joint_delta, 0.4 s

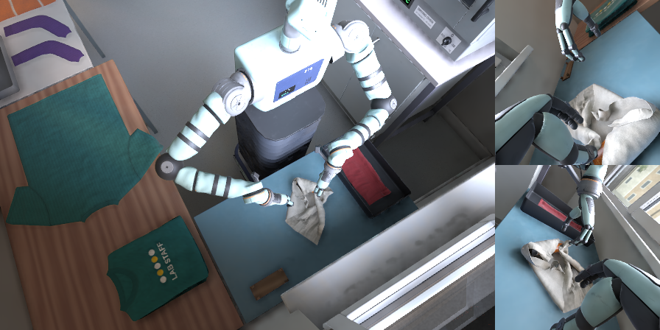R joints 27 78 -43 124 86 -49 6, 373 -239 128, 0 0 -100, 58 82 0, 66, tips 13 -1 105, 18 78 106, 3 78 105. L joints 49 24 -61 105 57 -79 50, 396 -57 98, 0 0 -100, -60 80 0, 37, tips 13 -15 105, 18 -64 106, 3 -64 105. Torso joints 312. Base. Camera 542 -439 1258, -30 14 -94, 50 86 -3

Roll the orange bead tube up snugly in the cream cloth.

R500500500499501500499501t500499499i500500500m500501499 L487508506573488410615501t500500500i500501500m500499500 B500500500
